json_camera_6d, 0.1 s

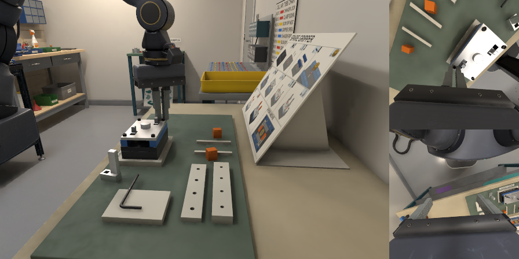R -373 -122 180, 1 93 36, 31 -34 89, 110. L -80 -36 608, 1 93 36, -91 16 -39, 7. Base. Camera 266, -1 -93 -36
{"right": {"position": [-0.373, -0.122, 0.180], "rotation": [-0.951, -0.102, 0.293, 0.310, -0.342, 0.887], "gripper": 0.110}, "left": {"position": [-0.080, -0.036, 0.608], "rotation": [0.419, 0.320, -0.850, -0.908, 0.156, -0.389], "gripper": 0.007}, "base": [0.000, 0.000, 0.000]}

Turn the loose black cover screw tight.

{"right": {"position": [-0.373, -0.123, 0.180], "rotation": [-0.951, -0.101, 0.293, 0.310, -0.341, 0.887], "gripper": 0.110}, "left": {"position": [-0.078, -0.036, 0.608], "rotation": [0.305, 0.339, -0.890, -0.952, 0.118, -0.281], "gripper": 0.000}, "base": [0.000, 0.000, 0.000]}
